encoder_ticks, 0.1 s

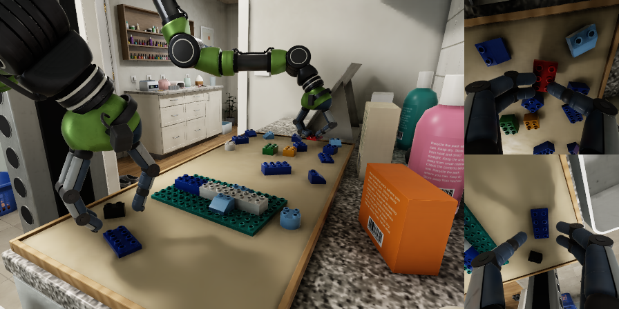R joints 15 3 96 40 -95 99, 495 -260 68, 0 0 -100, -33 -94 0, 44, tips 0 -31 145, 12 30 147, -12 30 147. L joints 20 17 74 24 -58 141, 612 375 44, 0 -1 -100, 98 -20 0, 15, tips 0 16 129, 12 -16 130, -12 -16 131. Torso joints 803. Base. Camera 793 -476 251, -46 84 -30, 88 48 0
2222,2087,3142,2505,967,3177,44,0,-31,145,12,30,147,-12,30,147,2279,2243,2893,2322,1388,3657,15,0,16,129,12,-16,130,-12,-16,131,803,0,0,2048

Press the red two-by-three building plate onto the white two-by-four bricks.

2223,2087,3142,2505,967,3177,43,0,-31,145,12,30,147,-12,29,147,2240,2226,2949,2328,1341,3647,0,0,6,124,12,-8,127,-12,-7,127,803,0,0,2048
